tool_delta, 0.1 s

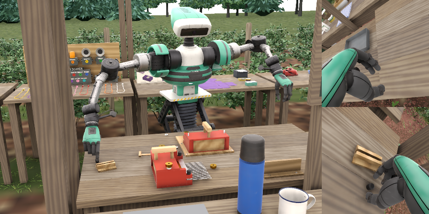R -306 636 1412, 1 100 0, 15 0 -99, 20, tips 15 22 124, 15 72 125, 7 43 74, -10 40 66, -21 39 60. L 662 497 1821, 1 100 1, -44 0 90, 32, tips 15 -23 124, 24 -70 126, 6 -70 125, -10 -40 66, -21 -39 59. Base. Camera 1505, -1 28 96, 100 3 0

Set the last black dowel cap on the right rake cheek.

R499500502499499500501t500500500i500500500m500500500r500500500l499500500 L499500500500500500499t500501500i500499499m500499500r500500500l500500500 B500500500
